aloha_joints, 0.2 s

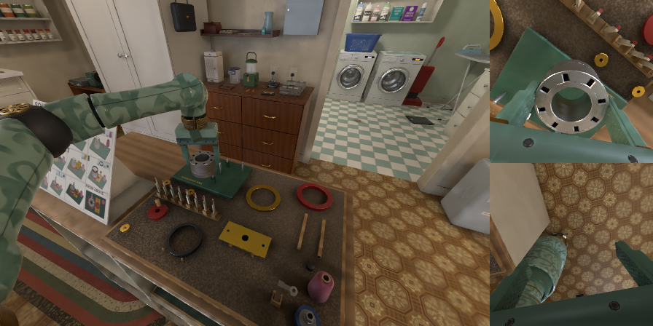R joints 145 76 -109 120 158 -132 93, 402 -363 233, -1 0 -100, 0 -100 0, 110. L joints 110 54 -93 87 131 -112 -87, 566 346 125, 0 -2 -100, -40 91 -2, 79. Torso joints 222. Base. Camera 198 36 469, 73 33 -60, 41 -91 0
[1.914, 0.950, -1.622, 1.514, 2.286, -1.958, -1.522, 0.72, 2.536, 1.324, -1.898, 2.086, 2.760, -2.299, 1.620, 1.00, 0.222, 0.000, 0.000, 0.000]

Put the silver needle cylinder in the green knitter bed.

[1.852, 0.891, -1.578, 1.287, 2.226, -1.940, -1.712, 0.63, 2.536, 1.324, -1.899, 2.086, 2.761, -2.300, 1.620, 1.00, 0.222, 0.000, 0.000, 0.000]
